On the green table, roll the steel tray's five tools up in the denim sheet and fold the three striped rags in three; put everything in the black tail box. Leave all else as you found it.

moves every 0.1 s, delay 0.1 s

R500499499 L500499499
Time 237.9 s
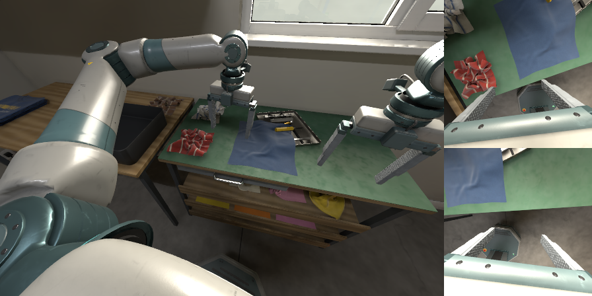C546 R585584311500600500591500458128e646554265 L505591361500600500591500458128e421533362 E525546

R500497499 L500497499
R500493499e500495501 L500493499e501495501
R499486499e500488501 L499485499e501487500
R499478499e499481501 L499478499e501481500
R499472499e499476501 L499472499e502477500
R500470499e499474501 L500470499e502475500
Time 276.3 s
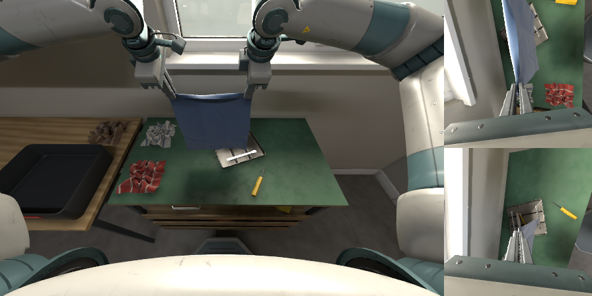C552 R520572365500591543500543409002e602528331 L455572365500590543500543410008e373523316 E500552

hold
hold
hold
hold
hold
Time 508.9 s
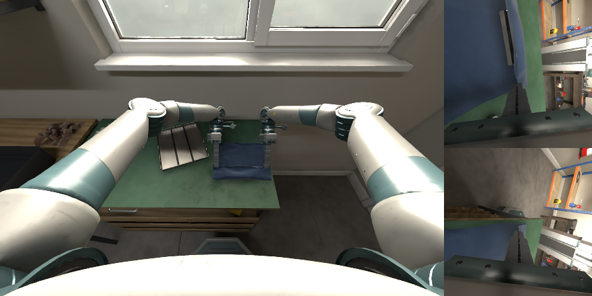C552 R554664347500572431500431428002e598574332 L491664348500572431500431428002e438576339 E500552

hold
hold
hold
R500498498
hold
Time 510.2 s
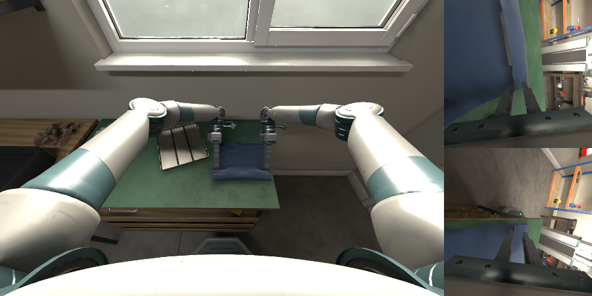C552 R554664347500572431500431428026e598574332 L491664348500572431500431428026e439576339 E500552

R499487532511499500503 L499487530511500500503
R499485531515500499500 L500485529515500500500e496475505
R500484529517500499500 L501484527518500500500e490469506
R500485526518500500500 L501485525519500500500e487468505
R501486524519500500503 L502486524519500499500e487469504
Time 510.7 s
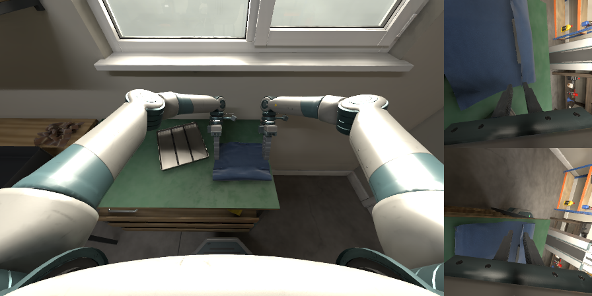C552 R554659359500582443500443418029e598568334 L491659359500582443500443418029e438568340 E500552

R501488524519500500500 L502488524519500499500e488472503
R500491525520500500500 L503491525519500499503
R500495528520500500500 L503495527519500499500
R500500529519501500500e508489497 L503500530519500500500
R501506532519501500500 L503506534519501500500
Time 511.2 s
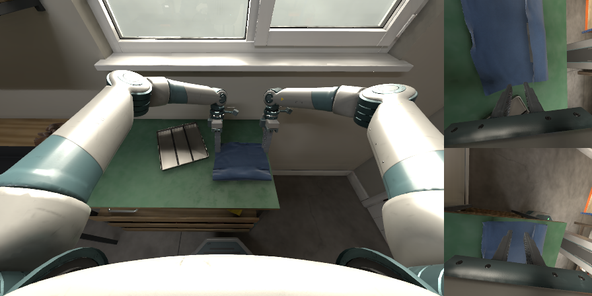C552 R554656370500594467500467406032e605559332 L492656370500594466500466406032e433557342 E500552

R500511533519501500500 L504512535519501500500
R500515531517501500500 L505515534518501499500
R500515528516501500500 L505515531516501499500
R500514522513501500500 L503514525513501499500e510507501
R500511517510500500500 L502511519510501500500e510505500
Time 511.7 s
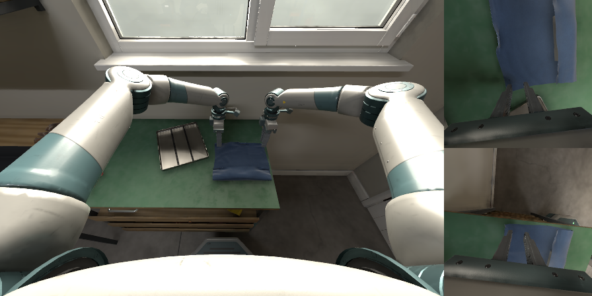C552 R555660384500600491499491400032e607558331 L494660384500600491499491400032e434555342 E500552

R500507510 L501506511
L500502505
hold
hold
hold
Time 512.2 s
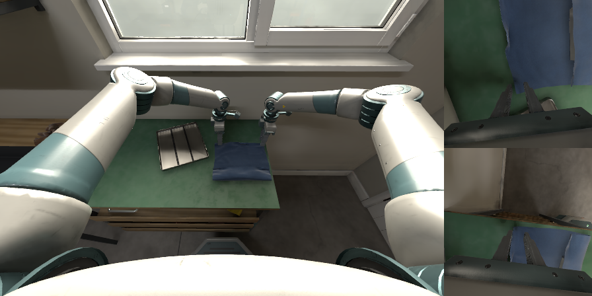C552 R555663388500600499499499400032e607560331 L495663390500600499498499400032e436556342 E500552

R499503500 L498504499
R499508500 L497509499
R498512501 L497513499
R498513501 L497514499
R497514501 L497514498
R497513501 L496513499
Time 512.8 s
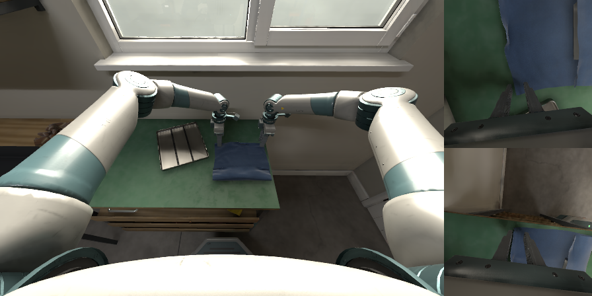C552 R555667389500600499498499400032e606562331 L494667390500600499498499400032e436559342 E500552

R498509501 L497510498
hold
hold
L499499499
hold
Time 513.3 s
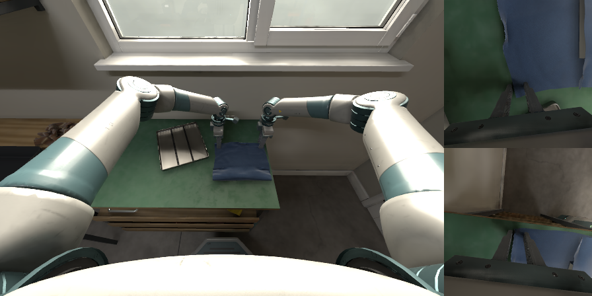C552 R554671389500600499499499400032e604565331 L493671389500600499498499400032e436562341 E500552

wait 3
R499500499 L499500499
R499501499 L499501499
R499502499 L499503499
R500503499500500500496 L499503499500500500495
R500504498 L499503498
R500503498501500500495 L499503498501500500495
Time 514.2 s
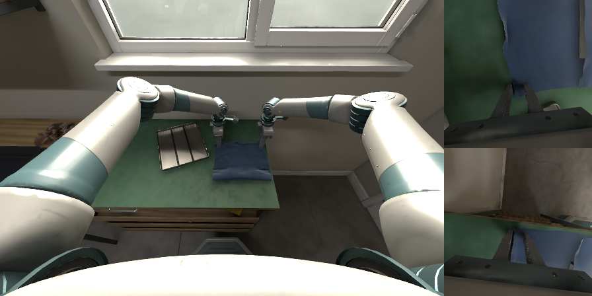C552 R554671390500600499499499400028e604565332 L493671390500600499498499400028e436562342 E500552

R500503497
R500503498501500499495 L499503498501500500495
hold
R500502498500500500495 L499502498500500500496
hold
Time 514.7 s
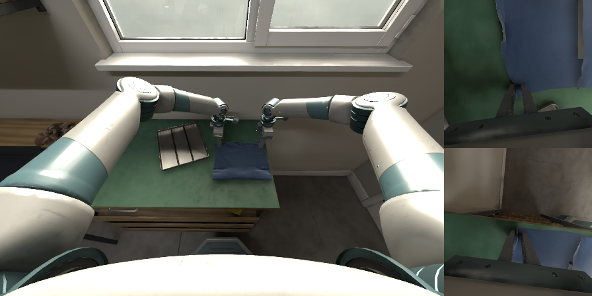C552 R554671389500600500498500400019e604565332 L493671389500600500498500400018e436562342 E500552

R500502498501500500493 L499503498500500500493
R500502498501500500493 L499502497501500500493
L499502498501500500495
hold
hold
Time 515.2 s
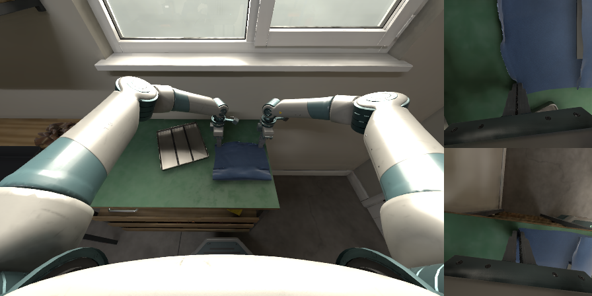C552 R554671388500600500498500400008e605565332 L493671389500600500498500400002e436561342 E500552

hold
hold
L499503499
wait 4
R500503499 L499502499
hold
L499503499
hold
R500502499
hold
hold
R500503499
L499502498
hold
R500502499
L499503499
hold
hold
R500503499
hold
hold
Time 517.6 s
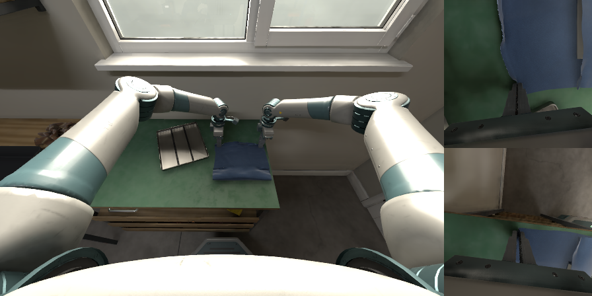C552 R554671389500600500498500400008e605565332 L493671389500600500498500400002e436562342 E500552

hold
hold
R500502499
hold
hold
R500503499
hold
L499502499
hold
R500502499 L499503499
hold
hold
R500503499
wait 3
R500502499
hold
hold
R500503499
L499502498
hold
L499503499
R500502499
hold
hold
R500494497501500499500 L499495496501500500500
R500487495503500499500 L499487494502500500500
R499479493504500499500 L499479493504500500500
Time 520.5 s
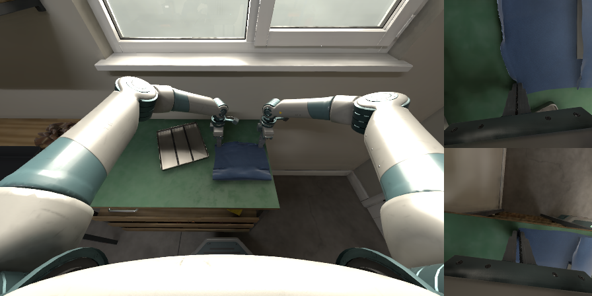C552 R554671388500600500498500400008e605565331 L493671388500600500498500400002e435561342 E500552

R499474492504500500500 L499474492504500499500
R499472492504500500500 L498473491504500499500
R499475493504500500500 L498476492503499500500
R499482495 L499483495503500500500e498485501
L499491497
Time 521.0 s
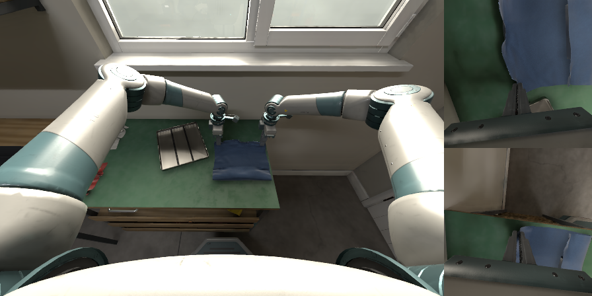C552 R554661386500600506498506400008e612557329 L493661385500600506498506400002e430551342 E500552

hold
L499498499500500500500
hold
hold
hold
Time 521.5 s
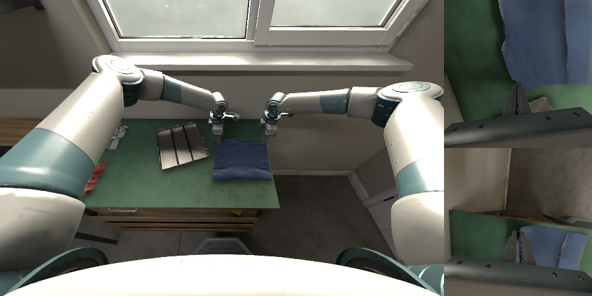C552 R554659385500600507498507400008e612556328 L493659385500600507498507400002e430549342 E500552

R499499499
hold
R499497498 L499497498
R499491495 L499492495
R498484491 L498484491
R498475485501500500500 L498475485
R498471480e511481494 L498470480501499500500
R498468477501500500500 L498469477
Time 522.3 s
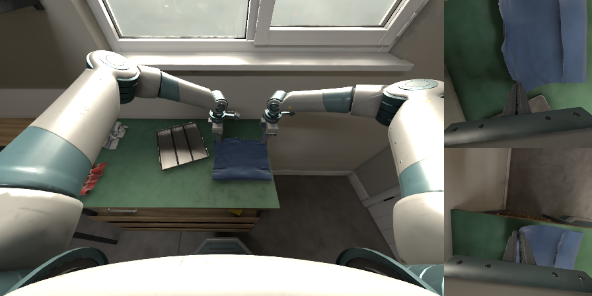C552 R554655383500600507498507400008e614554327 L493655383500600507498507400002e428545341 E500552

R498470475 L498470475
R498472474501500500500 L498472474e493476497
R498476472 L499475472500500500500
R499478471 L499478470
R499481468 L499481468
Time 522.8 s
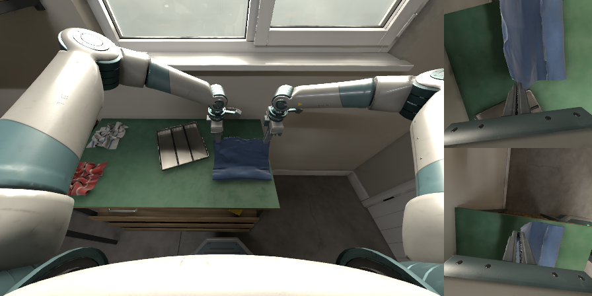C552 R554643372500600509498509400008e621545322 L493643372500600508499508400002e423533340 E500552

R499482466499500500500 L498482466
R499484464 L498483464e496483496
R498485462498500500500 L499485462499500500500e497484496
R499487462 L499488462e500488497
R499492461 L499492461498500500500e500492498
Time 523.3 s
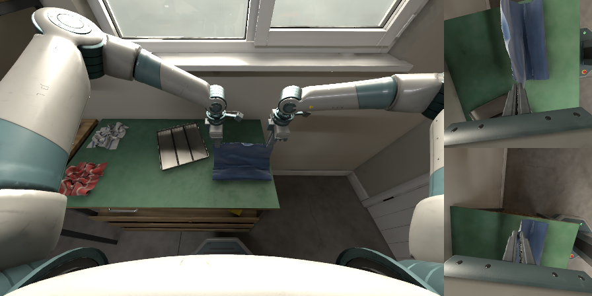C552 R553637358500600508498508400008e627542318 L493637358500600508499508400002e420525338 E500552

R499496462 L499496462e500495499
R498501461498499500500 L499501461e502496499
R498505461 L498506461499500500500
R499510461 L498510460
R499513461499500500500 L499513462499500500500
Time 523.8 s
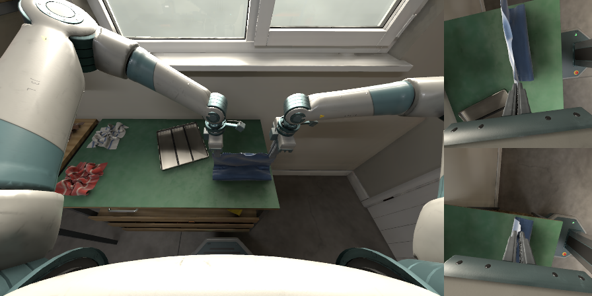C552 R553636345500600507499507400008e630542315 L493636345500600507499507400002e421523338 E500552

R499516463e502511498 L499516463498500500500
R499518465 L499518466
R499520469 L499520469500500500500
R499522472501500500500 L499522472502500500500
R499525474503500500500 L499526474504500500500
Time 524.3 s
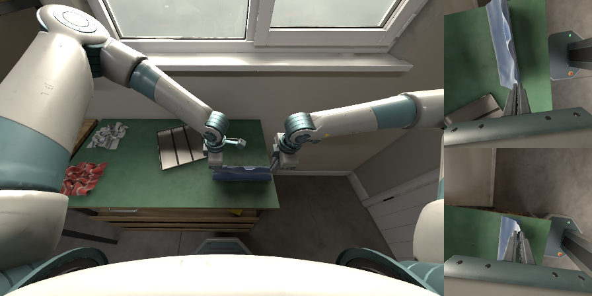C552 R553644329500600506499506400008e632548314 L493644330500600506499506400002e425529340 E500552

R498528477504500500500 L499529476505500500500
R498532479505500500500 L499532479505500500500
R498534483505500500500e498530500 L499533483506500500500
R499535487507500500500e496530500 L499535487507500499500
R499534491508500500500 L500534491508500499500
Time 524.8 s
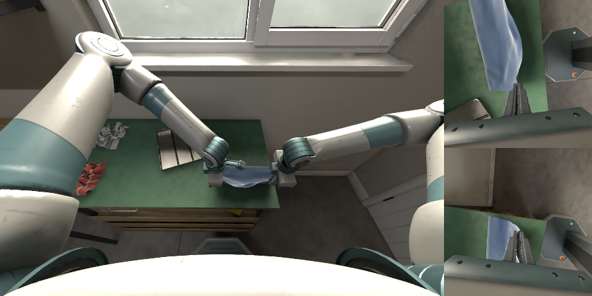C552 R553657321500599512499512401008e632560313 L492656321499599512499512401002e431542342 E500552

R499529494509500500500 L500530494509500499500
R499523497509500500500 L500523497509500500500e507534501
R499515499508500500500 L499516499508500500500e501533499
R498509500506500500500 L499510500506500500500e496526499
hold
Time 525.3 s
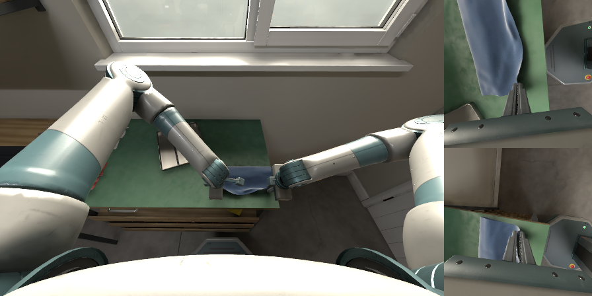C552 R553667320500597524499524403008e631570312 L493667320500597523499523403002e433556342 E500552

R499501499502500500500
R500500499
hold
hold
R499499499500500500527 L499499499501500500532
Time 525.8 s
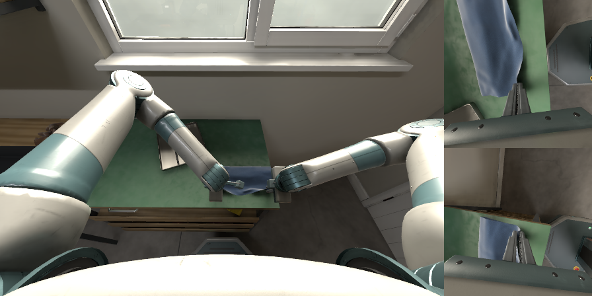C552 R553668320500597526499526403008e631571312 L493668320500597525499525403002e433558342 E500552

hold
hold
L499499499500500500500
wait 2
R500491493498500499500 L499492492497500500503
R500482488495499499516 L498483487495500499505
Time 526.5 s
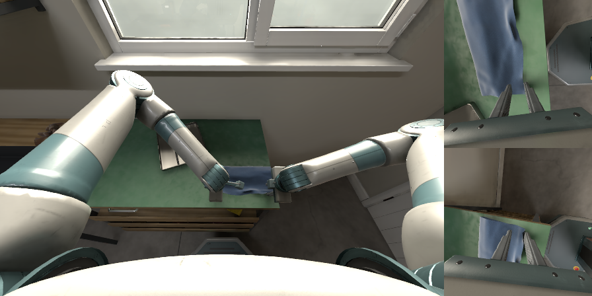C552 R553668320500597526499526403035e631571312 L493668320500597526499526403034e433558342 E500552

R498472489492499499500 L493473487492499499500
R494466495490499500517 L487467492490499499500
R487464506489500500500e489461516 L475464499488500500500
R480465515488500500514e482461521 L465465504488500500500
R474472522489500500500 L460468508489500500500
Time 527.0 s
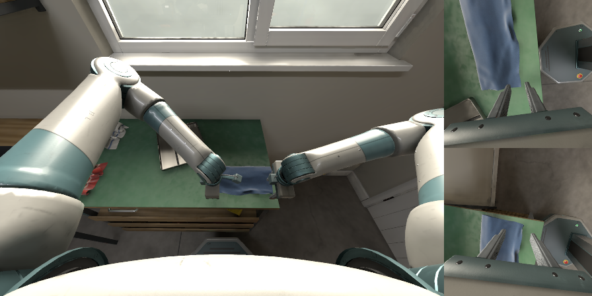C552 R551657318500599514500514401081e629559316 L487657317500599514500514401039e421544341 E500552

R471480524490500500507 L459472511490500500500
R468488525493500500500 L461476514493500500500
R466495526496501500508 L464479517e451477482
R462499527498501500500 L466481521497500500500e454484481
R460502527498501500505 L468484525e457488481
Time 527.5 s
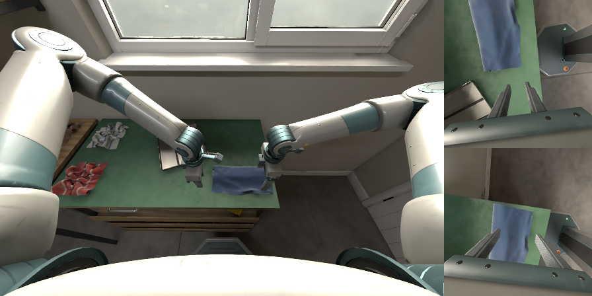C552 R541650327500600503500503400097e620553324 L473647321500600503500503400039e404533335 E500552

R460503526 L471487526498500500500e461497482
R463504524499501500500 L475490525e467506485
R469504520 L480493520e474507488
R476504514 L486496515
R486503508 L492498509
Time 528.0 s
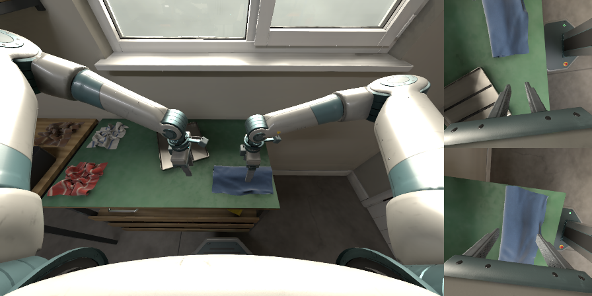C552 R525652338501600500498500400102e603555334 L462642332501600500500500400039e387532327 E500552

R493501503500500501503
L499499501
hold
hold
hold
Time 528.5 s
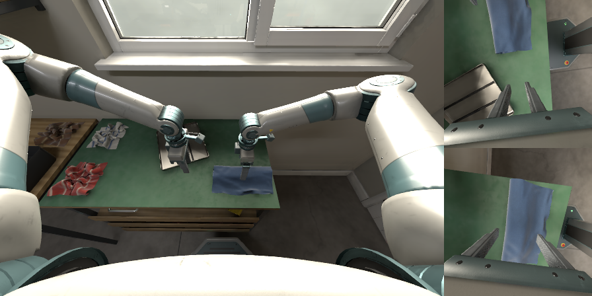C552 R522653340500600500498500400105e601555334 L460641334501600500500500400039e386532327 E500552

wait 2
R501499499
L502499499
R501499499
hold
L501499499499500500500
hold
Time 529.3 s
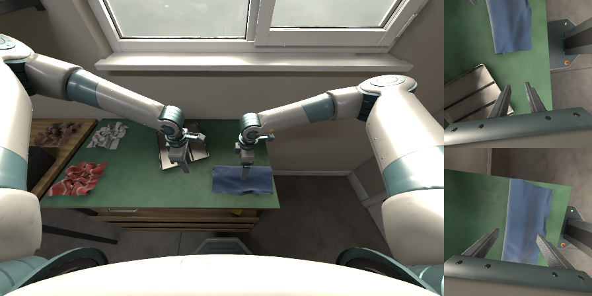C552 R522653340500600500498500400105e601555334 L460641334501600500500500400039e386532327 E500552

hold
hold
R501503500500500500497
R502508501
R502514501500499500495
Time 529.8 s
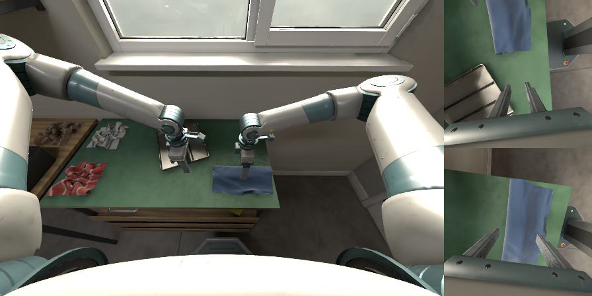C552 R522653340500600500498500400102e601556334 L460641334501600500500500400039e386532327 E500552

R502518501500499500492
R502521501
R502522501e496514500
R501522500e494512501
R500521500e496513500
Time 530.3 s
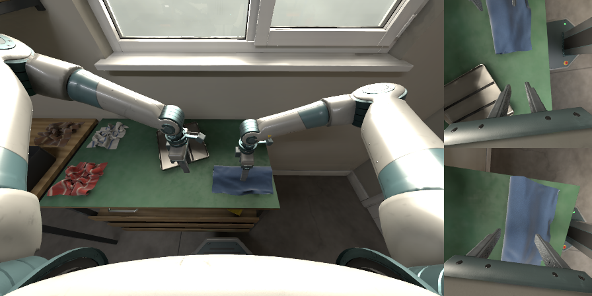C552 R523661341500600500499500400094e601561334 L460641334501600500500500400039e386532327 E500552

R500520499e495514500
R500518499
R500514499
R500510499
R500506499
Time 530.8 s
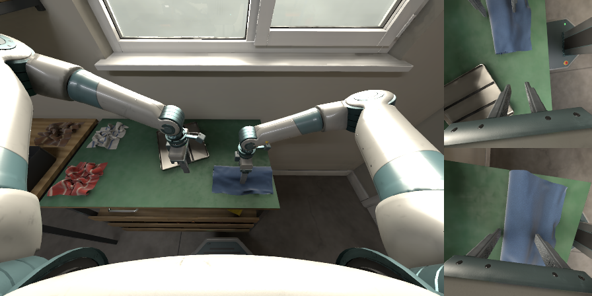C552 R523669341500600500499500400094e599565334 L460642334501600500500500400039e386532327 E500552

hold
hold
hold
R500499499500500500490
hold
hold
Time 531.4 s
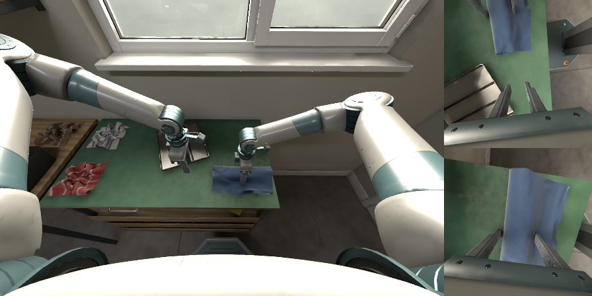C552 R523670341500600500499500400092e599567334 L460642334501600500500500400039e386532327 E500552

hold
R500499499500500500492
hold
R500499499500500500490
R500499499501500500490
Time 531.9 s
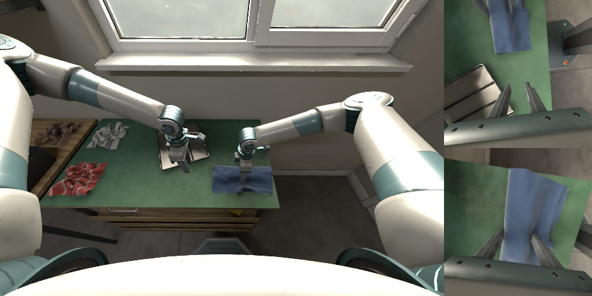C552 R523670341500600500499500400076e599567334 L460642334501600500500500400039e386532327 E500552

hold
R500500499500500500493
hold
hold
hold
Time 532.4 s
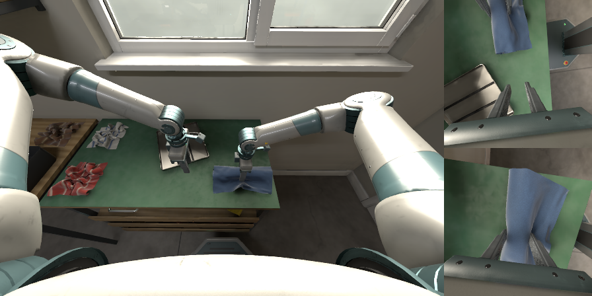C552 R523670341500600500499500400060e599567334 L460642334501600500500500400039e386532327 E500552

R500499499500500500490
R500499499500500500490
hold
hold
hold
